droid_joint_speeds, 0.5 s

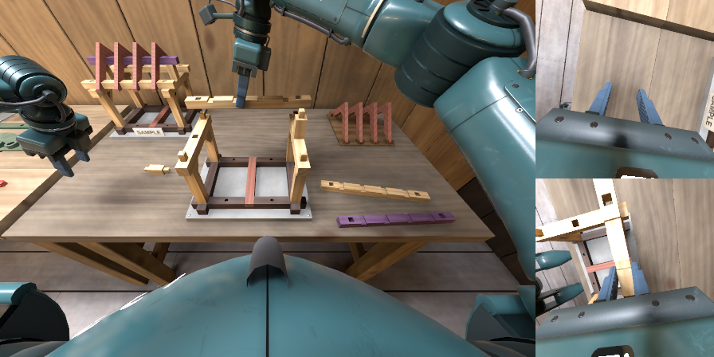R joints 107 0 -87 52 -71 91 -35, 538 63 237, 1 25 -97, 100 -1 0, 23. L joints 124 71 -125 102 -102 96 115, 432 478 123, 2 40 -92, 100 -4 0, 44. Torso joints 283. Base. Head 0 48. Camera 108 0 429, 67 0 -74, 0 -100 0

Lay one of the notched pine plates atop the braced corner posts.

[-0.08, 0.03, -0.02, 0.08, -0.03, -0.09, 0.01, 1.00, 0.00, 0.00, 0.00, 0.00, 0.00, 0.00, 0.00, 0.60, 0.000, 0.000, 0.000, 0.000, 0.00, 0.00]
